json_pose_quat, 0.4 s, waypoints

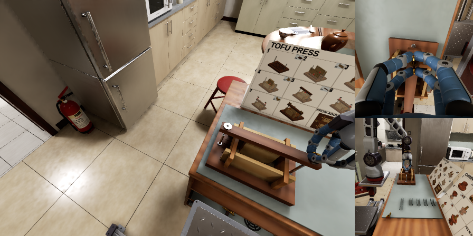R 615 -27 176, 0 -1 -100, -99 -14 1, 0, tips 18 -7 145, 18 6 145, -18 7 146, -18 -7 146. Base. Camera 294 226 534, 55 29 -78, 47 -88 0
{"arm": {"position": [0.615, -0.027, 0.176], "rotation": [0.007, 0.753, -0.658, 0.003], "gripper": 0.000, "thumb": [0.018, -0.007, 0.145], "index": [0.018, 0.006, 0.145], "middle": [-0.018, 0.007, 0.146], "ring": [-0.018, -0.007, 0.146]}, "base": [0.000, 0.000, 0.000]}

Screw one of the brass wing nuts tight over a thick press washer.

{"arm": {"position": [0.616, -0.027, 0.198], "rotation": [0.003, 0.834, -0.551, -0.003], "thumb": [0.018, -0.008, 0.145], "index": [0.018, 0.007, 0.145], "middle": [-0.018, 0.008, 0.146], "ring": [-0.018, -0.008, 0.146]}}
